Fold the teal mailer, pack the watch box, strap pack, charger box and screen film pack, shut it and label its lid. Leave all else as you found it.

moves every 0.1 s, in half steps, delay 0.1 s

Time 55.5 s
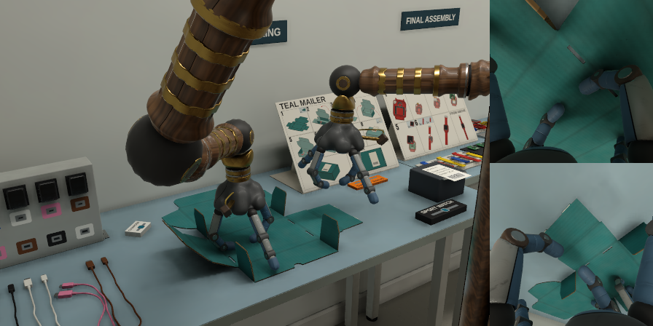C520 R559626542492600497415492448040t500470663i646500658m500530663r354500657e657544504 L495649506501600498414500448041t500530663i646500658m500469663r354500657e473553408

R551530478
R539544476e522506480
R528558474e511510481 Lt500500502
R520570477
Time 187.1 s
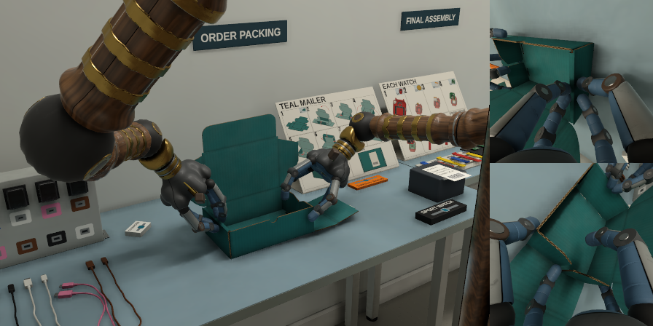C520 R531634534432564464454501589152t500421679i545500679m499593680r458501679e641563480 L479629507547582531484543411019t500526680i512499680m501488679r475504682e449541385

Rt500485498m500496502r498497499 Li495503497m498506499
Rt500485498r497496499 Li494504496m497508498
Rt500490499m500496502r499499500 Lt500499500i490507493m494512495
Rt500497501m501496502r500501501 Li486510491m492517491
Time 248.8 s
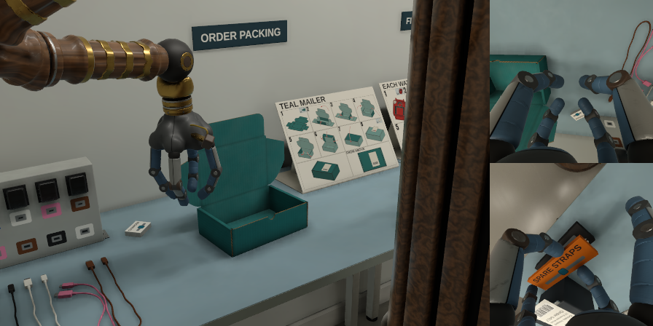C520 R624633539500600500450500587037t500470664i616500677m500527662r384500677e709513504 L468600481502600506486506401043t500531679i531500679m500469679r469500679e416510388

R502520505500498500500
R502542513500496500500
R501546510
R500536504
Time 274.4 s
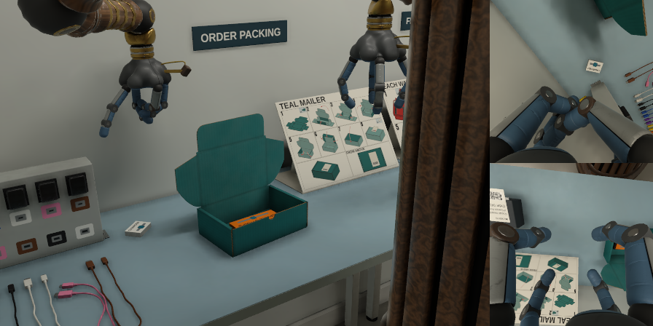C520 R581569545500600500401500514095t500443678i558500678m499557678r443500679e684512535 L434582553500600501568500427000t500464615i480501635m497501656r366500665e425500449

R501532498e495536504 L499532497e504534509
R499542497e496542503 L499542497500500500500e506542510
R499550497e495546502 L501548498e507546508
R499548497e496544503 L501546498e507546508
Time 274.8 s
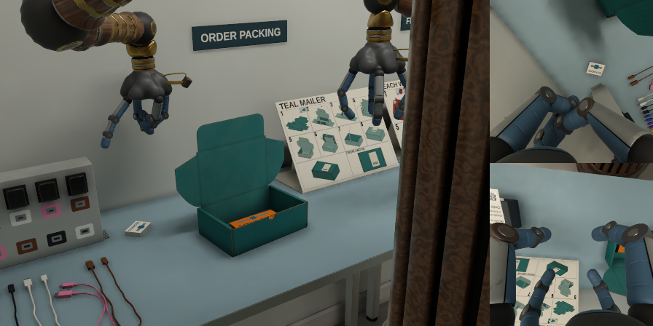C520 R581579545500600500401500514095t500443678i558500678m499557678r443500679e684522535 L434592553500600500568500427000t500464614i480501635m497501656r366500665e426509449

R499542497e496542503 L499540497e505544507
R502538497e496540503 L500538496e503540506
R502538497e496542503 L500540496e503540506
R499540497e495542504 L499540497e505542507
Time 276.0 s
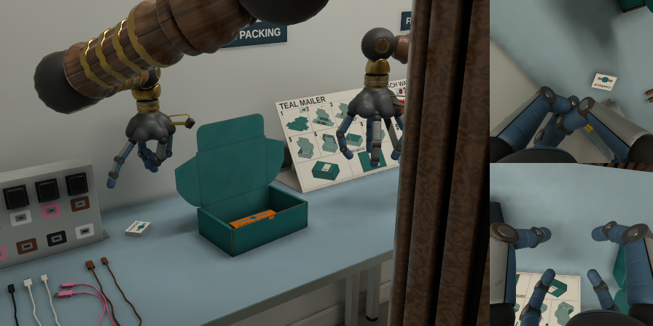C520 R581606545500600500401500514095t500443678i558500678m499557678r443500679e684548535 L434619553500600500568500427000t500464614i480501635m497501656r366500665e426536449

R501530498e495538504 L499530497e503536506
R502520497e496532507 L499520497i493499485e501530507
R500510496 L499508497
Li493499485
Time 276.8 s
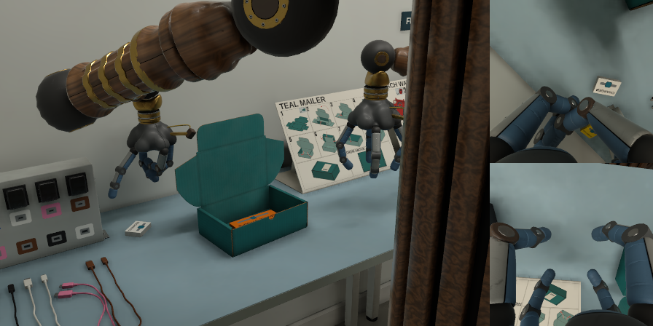C520 R582611545500600500401500514095t500443678i558500678m499557678r443500679e684554535 L434624553500600500568500427000t500464614i480501635m497501656r366500665e425542449

L495524513500532500500
L486530513500534500500
L476530507500530500500i493499485
L461530497500528500500m503512487
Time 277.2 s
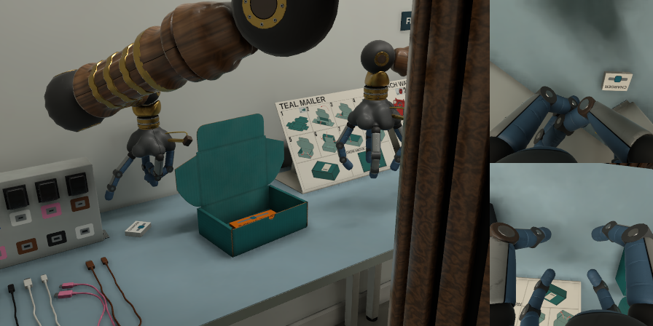C520 R582611545500600500401500514095t500443678i558500678m499557678r443500679e684554535 L431630556501600499549499413000t500464614i480501635m497501656r366500665e428543452

L443532487502526501500i493499485
R499498497 L435532482502520501500e499502497
L436530478502514501500
L444524481502510501500
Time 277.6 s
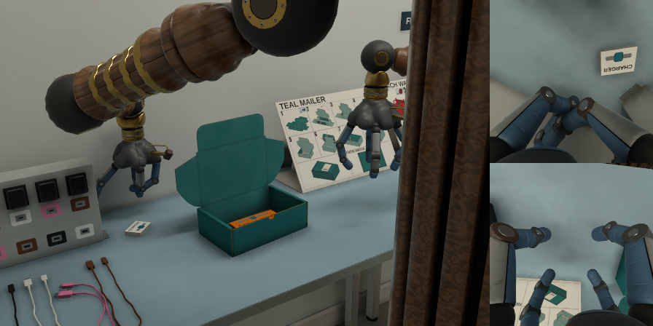C520 R581611545500600500401500514095t500443678i558500678m499557678r443500679e684554535 L420637553501600500536500407000t500464614i480501635m497501656r366500665e428544451

L452522483500508500500
L462520486
L473520487501502503500
L484518491
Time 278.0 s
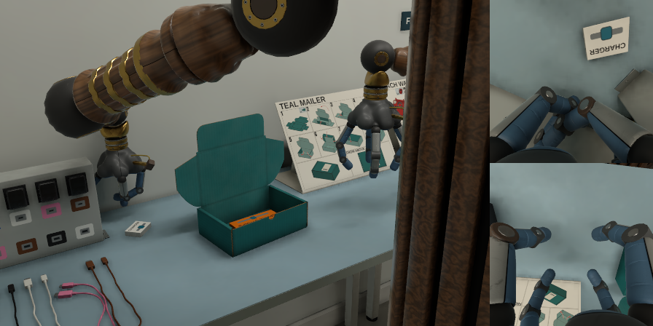C520 R581611545500600500401500514095t500443678i558500678m499557678r443500679e684554535 L410642550501600500531499405000t500464614i480501634m497502655r366500665e427545450

L492516493
L497516496
L499514497
L501510498
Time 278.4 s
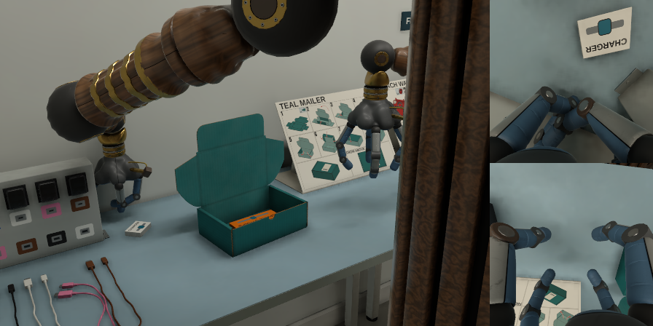C520 R581611545500600500401500514095t500443678i558500678m499557678r443500679e684554535 L408646550500600500531500405000t500464614i480501635m497501656r366500665e428547450

L502508497
hold
Lr500499500
L501500498r501499501
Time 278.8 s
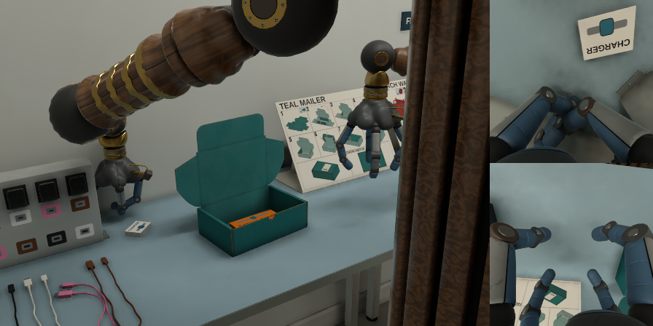C520 R582611545500600500401500514095t500443678i558500678m499557678r443500679e684554535 L408647549499600500531500405000t500464614i480501634m497502655r366500665e429548450

hold
Lr502500501
L504500500
L511502501r503501502
L518502505e509498517
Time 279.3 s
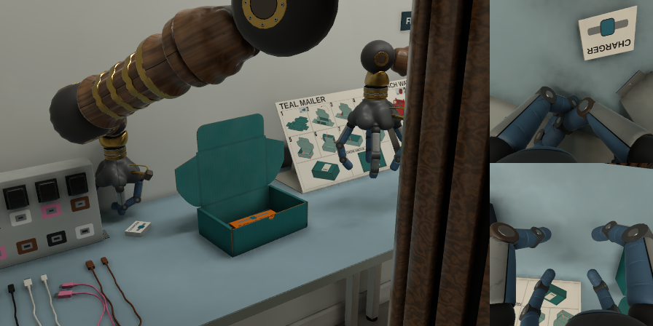C520 R581611545500600500401500514095t500443678i558500678m499557678r443500679e684554535 L409647550499600500531500405000t500464614i480501635m497501656r366500665e429548451

L523500508r505501503
L528500511r507500504
L534500512r508500505
L541500516r508499505
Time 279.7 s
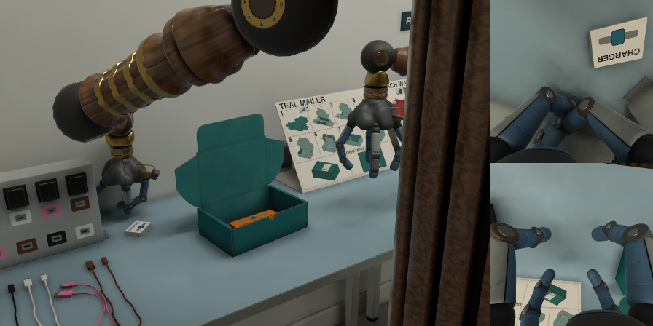C520 R581611545500600500401500514095t500443678i558500678m499557678r443500679e684554535 L413648552499600500531500405000t500464614i480501634m497502655r366501665e430548452

L547500519501498498500r504499503
L548498520r497499498
L548496520501498498500r495500497e518498529
L552496522501498498500r495500497e520496530
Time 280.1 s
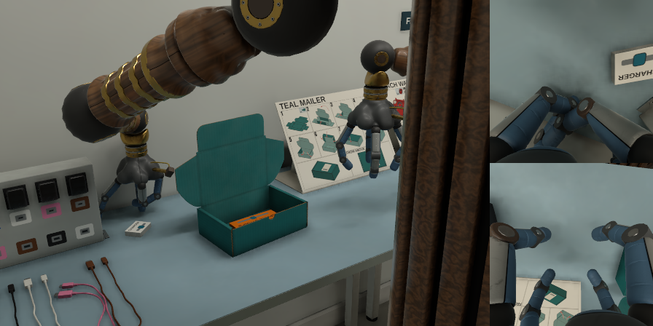C520 R581611545500600500401500514095t500443678i558500678m499557678r443500679e684554535 L424648557500600500532500405000t500464613i480501635m497501656r371500668e434549457

L554494523502496497500e521500528
L558492523502496492500
L560488524503498490500
L560486524503498490500
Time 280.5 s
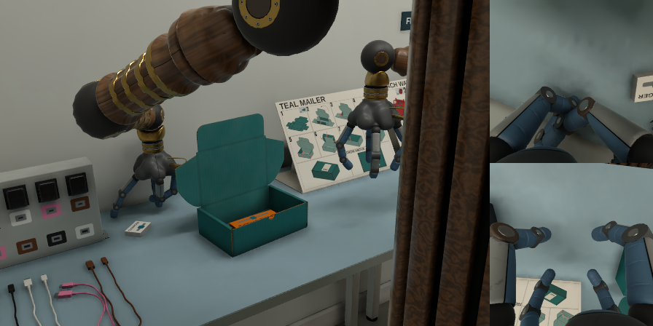C520 R582611545500600500401500514095t500443678i558500678m499557678r443500679e684554535 L436647563503600501534500406000t500464614i480501634m497502655r367500666e437549461

L559484526504496489500
L555484524506496490500e516502520
L553488520506498490500e514500517
L548490517503498490500
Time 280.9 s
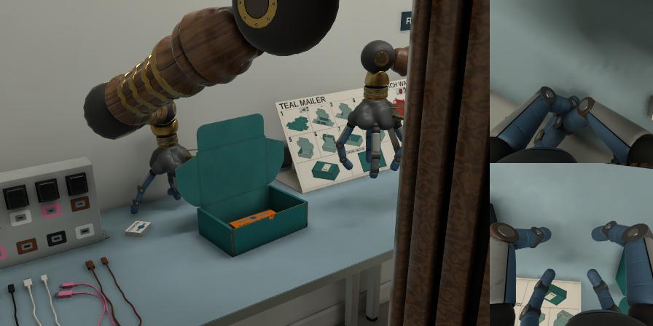C520 R582611545500600500401500514095t500443678i558500678m499557678r443500679e684554535 L448644568510599504536500407000t500464613i480501635m497502655r367500666e439550463

L542490514502498492500
L535492510
L530494508502500497500
L524496506
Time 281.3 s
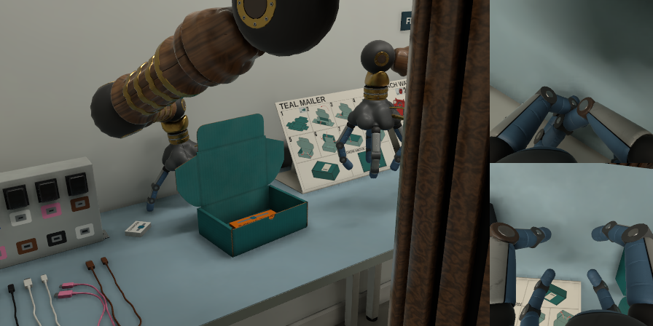C520 R582611545500600500401500514095t500443678i558500678m499557678r443500679e684554535 L457642572515599505538499407000t500464614i480501635m497501655r367500666e442550466

L519496503
L511486501
L504476497
L497468494
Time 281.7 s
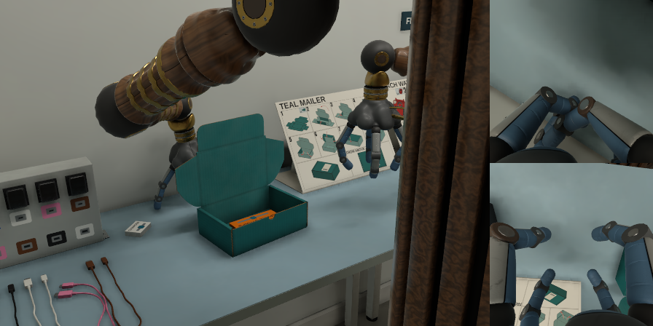C520 R582611545500600500401500514095t500443678i558500678m499557678r443500679e684554535 L462641574516599506537499407000t500464614i480501634m497502655r367500666e443551467

L491466488500496500500
L476464473499488506500e473482483
L462464456496482511500e464478473
L454466447493482512500e465480469
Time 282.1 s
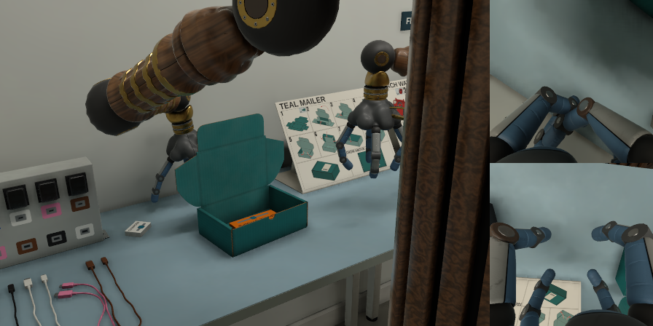C520 R582611545500600500401500514095t500443678i558500678m499557678r443500679e684554535 L459634571513599506541500409000t500464613i480501635m497501655r367500666e439548464

L453472449492482510500e470484472
L449476451493482508500
L448478453493482508500
L447480452493482508500
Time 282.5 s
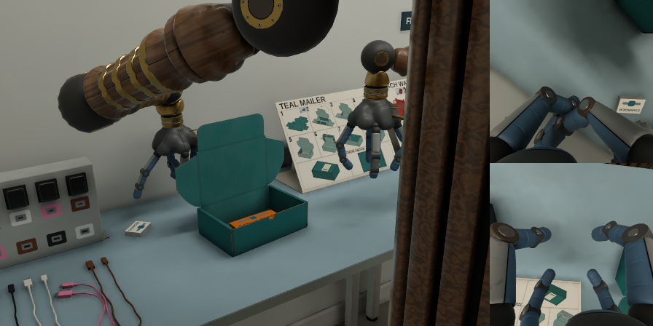C520 R582611545500600500401500514095t500443678i558500678m499557678r443500679e684555535 L449628561504600503554500416000t500464614i480501634m497502655r367500666e430545455

L450484454494484506500m504512486
L466490470496490503500m503512487e487490486
hold
hold
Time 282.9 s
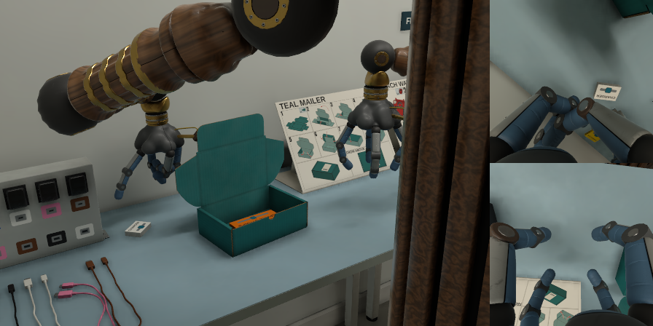C520 R581611545500600500401500514095t500443678i558500678m499557678r443500679e684554535 L439625552500600500563500422000t500464613i480501635m497501655r367500666e425543448

hold
hold
L479516513499516502500
L455536528499532502500
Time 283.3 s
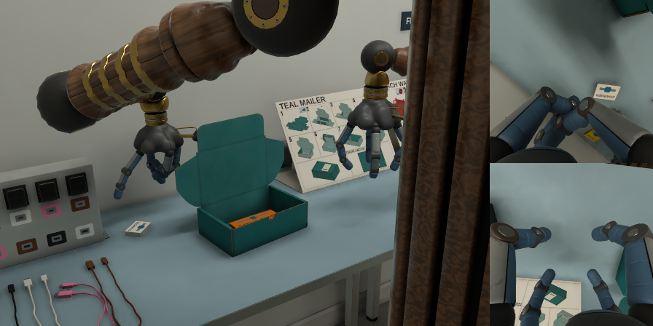C520 R582611545500600500401500514095t500443678i558500678m499557678r443500679e684554535 L439625552500600500563500422000t500464614i480501634m497502655r367500666e425543449

L443542525498530503500
L436538512500522504500m504512486
L430534498500516504500m504512487
L429532488500512504500e507500508
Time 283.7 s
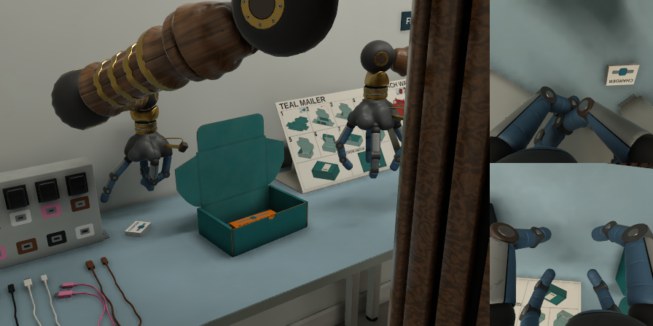C520 R581611545500600500401500514095t500443678i558500678m499557678r443500679e684554536 L427633557498600498546499411000t500464613i480501635m497502655r367500666e429543455

L431528484499506506500
L435526485501500507500
L443528482499498506500
L449526481499496506500
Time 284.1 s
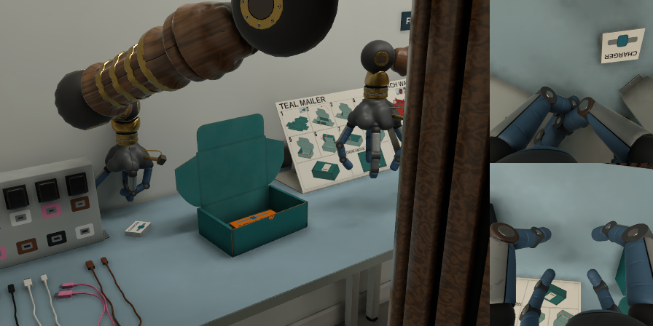C520 R581611545500600500401500514095t500443678i558500678m499557678r443500679e684554535 L412640555495600497541499409000t500464613i480501634m497502655r367500666e430544456

L456522480499496506500
L462518481499496506500
L468516484499496506500
L471514486
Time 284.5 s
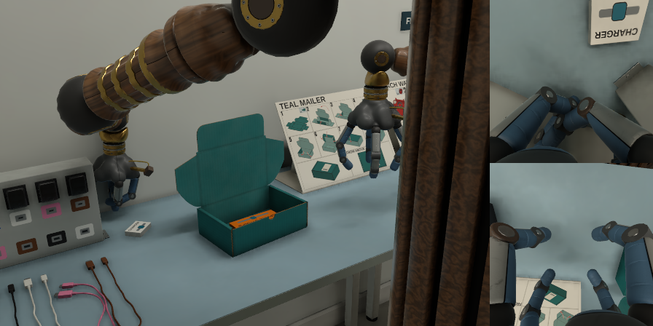C520 R582611545500600500401500514095t500443678i558500678m499557678r443500679e684554535 L403645551491599496543500410000t500464613i480501634m497502655r367500666e431546455

L475512488496498503500
L480510491e513496521
L485512494497498501500m505512487
L489510496
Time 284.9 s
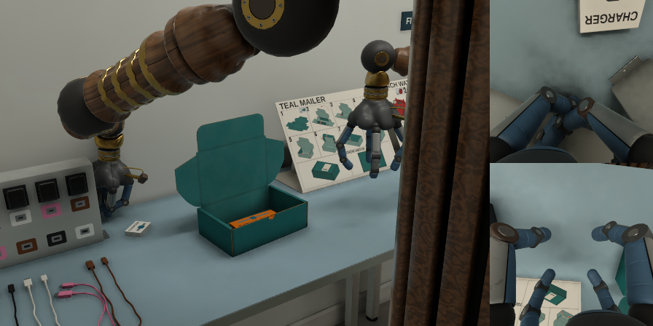C520 R582611545500600500401500514095t500443678i558500678m499557678r443500679e684555535 L398649548488599495544501410000t500464613i480501635m497502655r367500666e431546455

L493512496
L497512498
hold
L500502500497498498500
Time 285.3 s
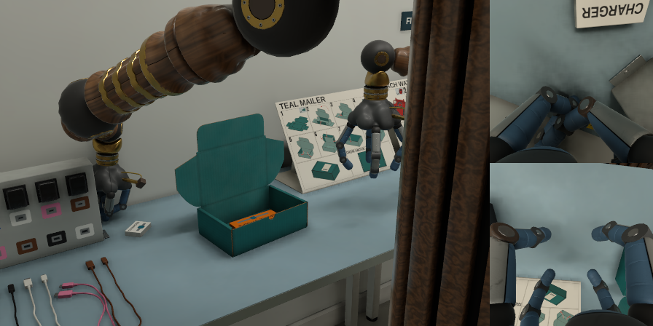C520 R581611545500600500401500514095t500443678i558500678m499557678r443500679e684555536 L396651547487599495544502410000t500464613i480501634m497502655r367500666e431547455

hold
hold
L502502501497500496500
L504500500499500493500
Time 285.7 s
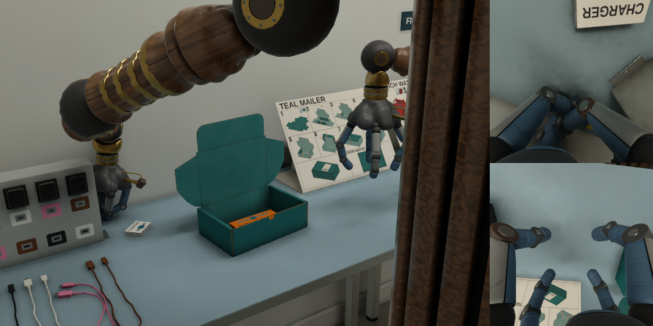C520 R582611545500600500401500514095t500443678i558500678m499557678r443500679e684555536 L396651547487599495544501410000t500464613i480501634m497502655r367500666e432547455

L509498500499502493500m505511487
L512496502499504493500
L516494504499504493500
L519492506501504494500
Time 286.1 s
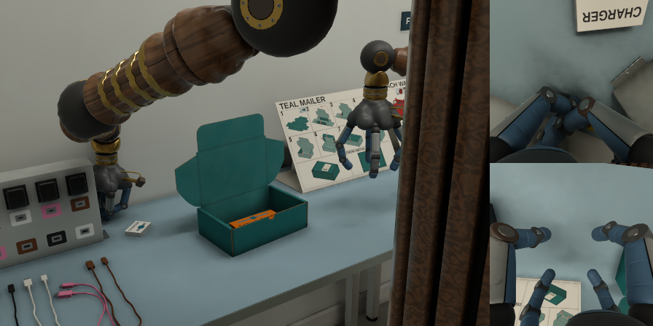C520 R581611545500600500401500514095t500443678i558500678m499557678r443500679e684555536 L398651548491600496542500409000t500464613i480501634m497502655r365500665e431548455

L525492509501506494500r502501501
L527492508501508494500r503501502
L531492510501508494500r504501502
L532492513501508494500r504500502
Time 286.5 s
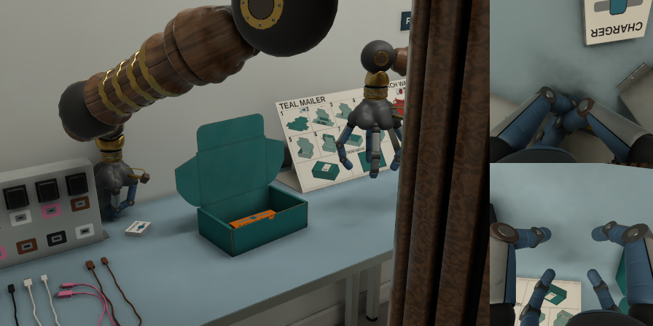C520 R582611545500600500401500514095t500443678i558500678m499557678r443500679e684554535 L404650551495600498537500407000t500463613i480501635m497501655r366501665e432548455

L533494514503508495500r503499502
L535494515503506495500r501498501e510496515
L538494514503504495500r499498500
L536492513501502494500r500498500
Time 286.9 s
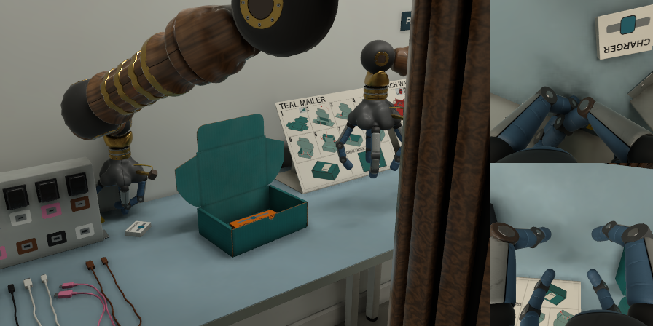C520 R581611545500600500401500514095t500443678i558500678m499557678r443500679e684554535 L412648555498600500533500406000t500464613i479501634m497502655r367499666e432547456

L521496507r499499500
Lr499500500
Lr500502500
L500498496
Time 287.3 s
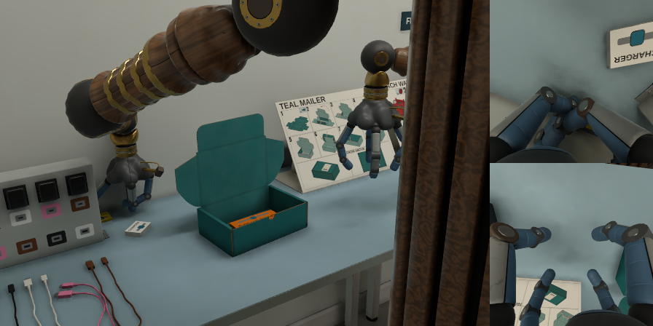C520 R582611545500600500401500514095t500443678i558500678m499557678r443500679e684554535 L414648556500600499533499406000t500464613i480501635m497501655r365499665e433548458

Lr501501500
L499498497502502501500
L496498495502506501500
L492498493500510500500
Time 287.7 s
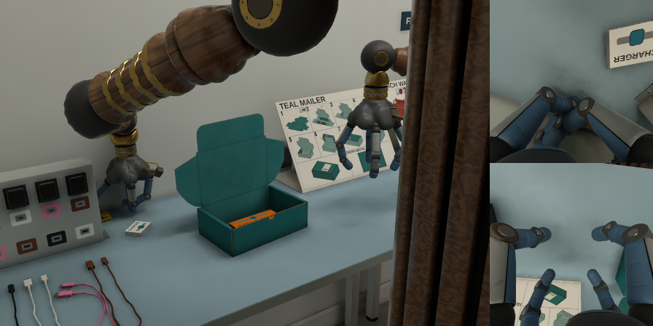C520 R582611545500600500401500514095t500443678i558500678m499557678r443500679e684554535 L414648556500600500531500405000t500463613i480501634m497502655r366500665e433548457

L499498497500510500500
L511498501500506500500
L523498504i494499486
L531496506501502498500
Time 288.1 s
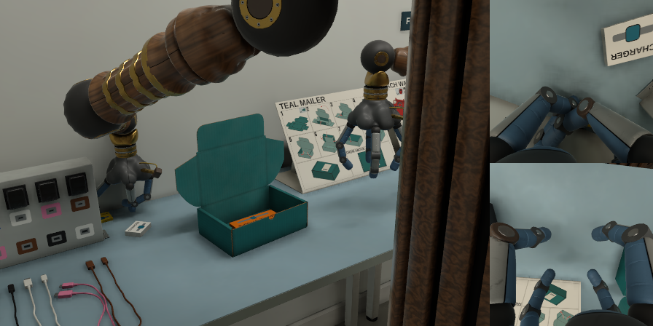C520 R581611545500600500401500514095t500443678i558500678m499557678r443500679e684554535 L415648556500600500526500404000t500464613i480501634m497501655r366500665e433548457

L537496507
L540496506501500498500
L544494508500500496500e510496515
L544494508500500496500
